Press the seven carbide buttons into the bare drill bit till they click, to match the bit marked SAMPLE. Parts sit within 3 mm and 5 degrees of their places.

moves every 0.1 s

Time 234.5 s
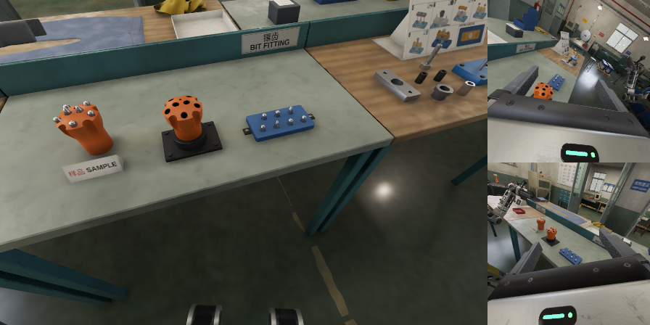C553 R587516302417507555547456576110e616572234 L432531328584507553553473419110e398584256

hold
B501500505
B504500517
B508500532
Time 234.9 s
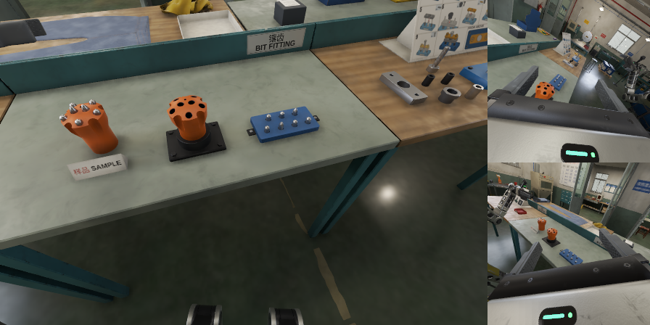C552 R587516302417507555547456576110e616572232 L432531328584507553553473419110e398584257

R499500502 B512501547
L499500500 B515501559
R499500501 B517501566
L499500500 B517501568
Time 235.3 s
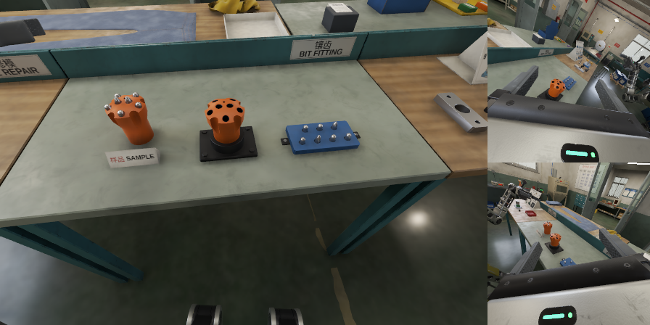C553 R587516302417507555547456576110e616572230 L432531328584507553553473419110e399584258

B517501567
B515501561
B513501552
B509500539
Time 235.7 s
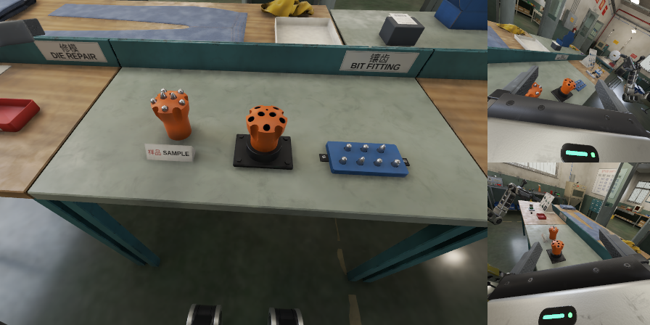C553 R587516302417507555547456577110e616572232 L432531328584507553553473419110e398584257

B506500523
R501500498 L502500500
hold
R501500499
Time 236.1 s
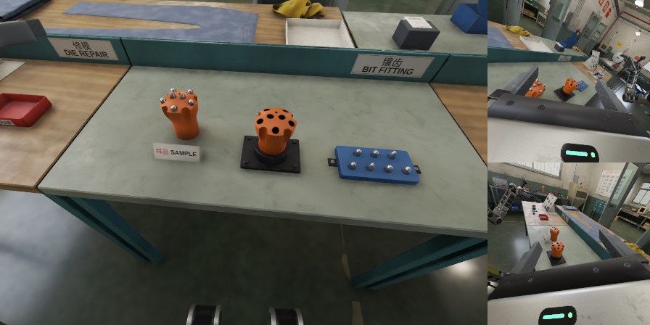C553 R587516302417507555547456576110e616572234 L432531328584507553553473419110e398584256

hold
hold
R496508505498502500460
R492516510495505499460
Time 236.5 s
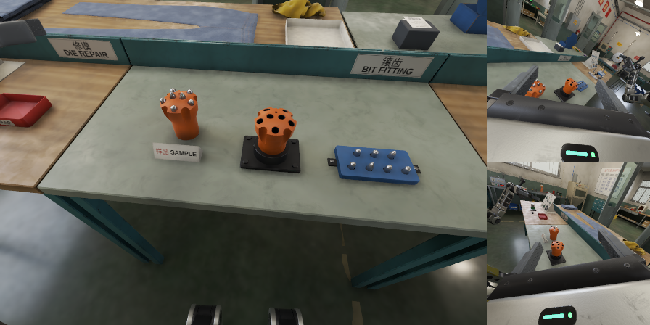C553 R586519304418508557549458576090e615572234 L432531328584507553553473419110e398584256

R488524515491509498460
R485529517488511498460
R485530517486512498460
R487528517486513498483
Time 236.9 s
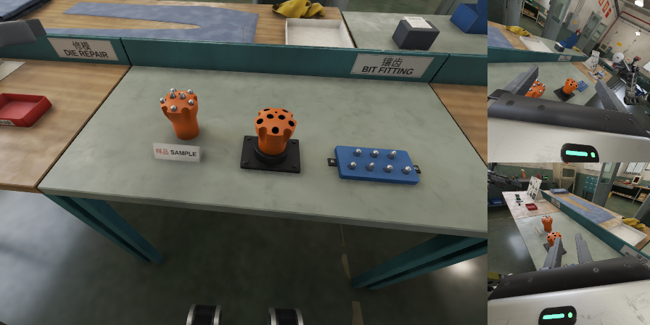C553 R580531311429522567561470574019e614574228 L432531328584507553553473419110e398584256

R488527516486514498500
R489526514486513498500
R490525513486513498500
R491525512486513498500
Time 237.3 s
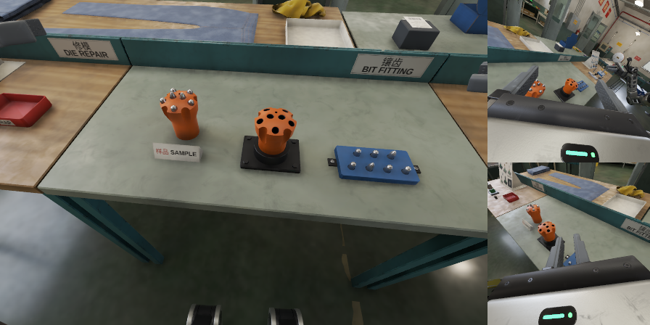C553 R575542317445539573574483565020e617570225 L432531328584507553553473419110e398584256

R491525512486513497500
R492524512486513497500
R492524511486513498500
R492525510487513498500
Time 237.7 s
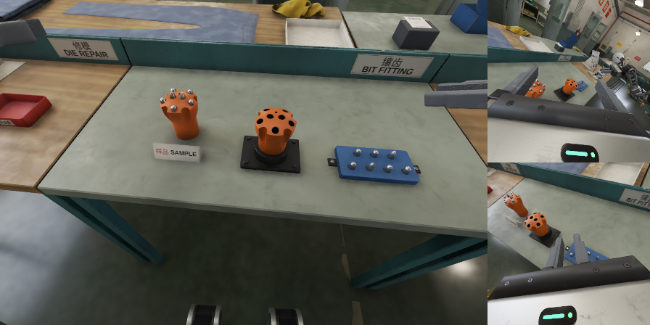C553 R571553322461557572585493552020e623558227 L432531328584507553553473419110e398584256

R493524509487512498500
R494522509488512498500e516439515
R498520508489511499500
R498518505491509499500e501414516
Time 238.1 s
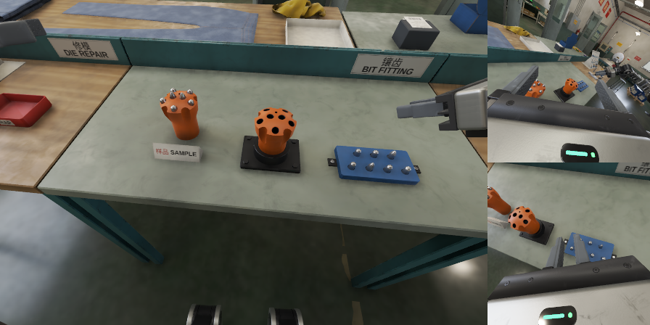C553 R570563326475570567593498537020e629531233 L432531328584507553553473420110e398584256

R497516505492508499500e494430520
R494518505491507499500
R495522507490510499500
R495528507487512498500
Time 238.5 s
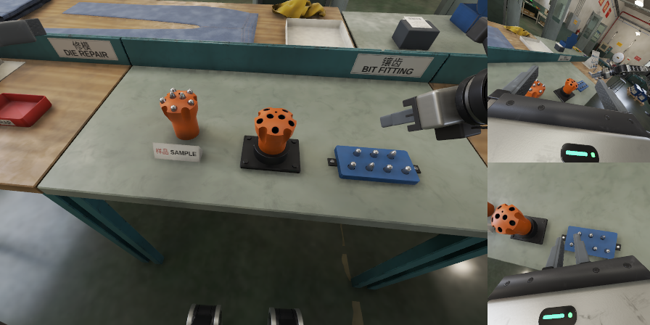C553 R567572329485580558597500525020e624505246 L432531328584507553553473420110e398584256

R495534507486513498500
R496537507487513498500
R497538505488512498500
R497537503489510499500
